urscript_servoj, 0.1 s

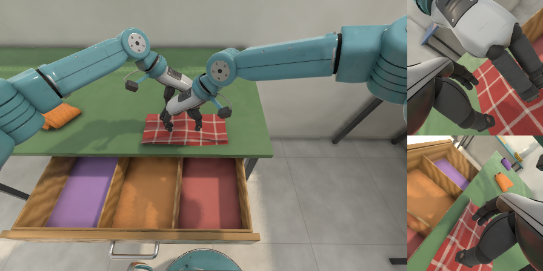R joints 105 13 -112 84 116 -35 -31, 498 59 867, 1 1 -100, 5 100 1, 65, tips 15 7 124, 21 87 126, 4 87 125. L joints 85 23 -77 66 104 -65 -54, 581 63 868, 1 -1 -100, -3 100 -1, 64, tips 15 -7 124, 21 -86 126, 4 -87 125. Torso joints 242. Base. Head 0 54. Camera 168 0 1286, 58 0 -81, 0 -100 0
servoj([1.8386, 0.2251, -1.9547, 1.4644, 2.0280, -0.6142, -0.5389]) # right
rq_move(83) # right
set_thumb([0.015, 0.007, 0.124]) # right
set_index([0.021, 0.087, 0.126]) # right
set_middle([0.004, 0.087, 0.125]) # right
servoj([1.4851, 0.4078, -1.3503, 1.1590, 1.8118, -1.1352, -0.9355]) # left
rq_move(84) # left
set_thumb([0.015, -0.007, 0.124]) # left
set_index([0.021, -0.086, 0.126]) # left
set_middle([0.004, -0.087, 0.125]) # left
set_torso([0.242])
set_base([0.000, 0.000, 0.0000])
set_head([-0.0003, 0.9479])

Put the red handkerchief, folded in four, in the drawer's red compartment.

servoj([1.8157, 0.2098, -1.9257, 1.4226, 2.0530, -0.6630, -0.5980]) # right
servoj([1.4911, 0.3730, -1.3469, 1.1033, 1.8249, -1.1716, -0.9870]) # left
rq_move(83) # left
set_middle([0.005, -0.086, 0.126]) # left
set_base([0.000, 0.000, 0.0001])
